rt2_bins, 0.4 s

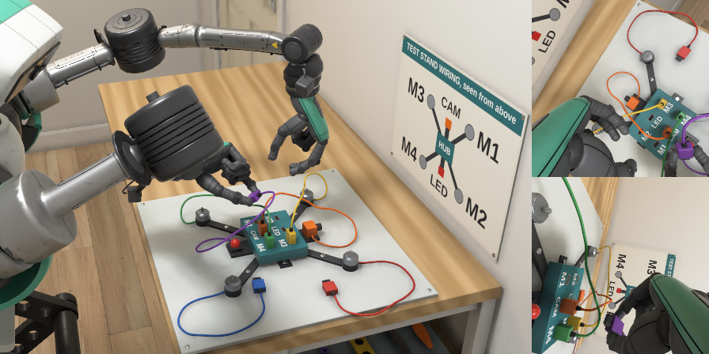R 496 7 121, 68 -55 -50, 67 73 11, 8, tips 14 30 124, 16 61 125, 6 45 63, -10 43 56, -22 42 51. L 574 40 158, -55 18 -82, -78 24 58, 31, tips 15 -24 125, 24 -70 126, 6 -70 126, -9 -40 66, -21 -39 59. Base. Camera 211 -981 779, 26 82 -52, 95 -31 0

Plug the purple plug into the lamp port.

0 151 125 140 92 111 169 255 128 127 128 128 129 128 128 128 128 128 128 128 128 128 128 128 128 128 128 128 127 172 128 128 128 128 128 128 128 128 128 128 128 128 128 128 128 128 128 128
